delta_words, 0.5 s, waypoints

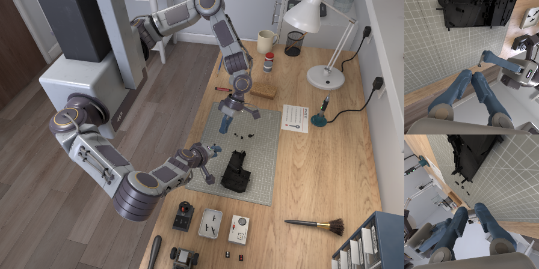R 14 809 607, 57 56 61, -58 79 -18, 10. L 46 764 671, -36 84 -41, -46 -54 -70, 1. Base. Camera 879, -3 76 65, 100 4 0

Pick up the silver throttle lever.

R right 22 up 18 away 34 tipaway 9 cw 4 tipright 6 close 10 L right 4 up 3 tipnear 2 cw 4 tipleft 1 close 1
